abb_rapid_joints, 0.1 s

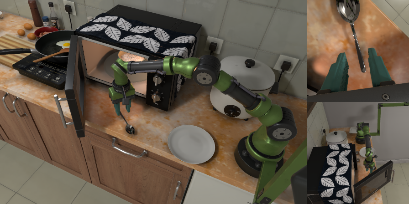R joints -15 57 -10 55 -14 81 17, 563 103 57, 0 0 -100, 56 83 0, 36. Camera 149 651 768, 32 -65 -69, -87 -49 6
MoveAbsJ [-15.0,56.8,-10.0,55.4,-14.2,81.0,17.4], vmax, fine, tool0;
g_MoveTo 35.6;

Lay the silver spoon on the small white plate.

MoveAbsJ [-15.0,56.9,-9.9,55.5,-14.0,80.6,17.5], vmax, fine, tool0;
